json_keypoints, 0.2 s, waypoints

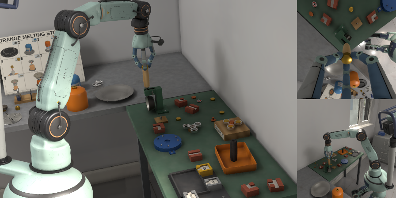R 475 -151 232, 0 0 -100, -85 53 0, 24, tips 0 -19 148, 17 11 147, -17 10 148. Base. Camera -1299 -1098 1050, 79 42 -44, 43 -90 -9
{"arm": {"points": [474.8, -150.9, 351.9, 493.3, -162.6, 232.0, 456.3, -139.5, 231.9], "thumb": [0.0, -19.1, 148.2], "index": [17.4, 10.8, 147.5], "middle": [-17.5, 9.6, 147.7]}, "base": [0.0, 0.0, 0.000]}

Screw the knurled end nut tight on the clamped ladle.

{"arm": {"points": [474.8, -150.5, 351.2, 486.3, -157.9, 231.2, 463.1, -143.4, 231.2], "thumb": [0.0, -6.1, 141.2], "index": [3.4, 1.8, 139.5], "middle": [-2.5, 1.6, 138.7]}, "base": [-0.1, 0.0, 0.000]}
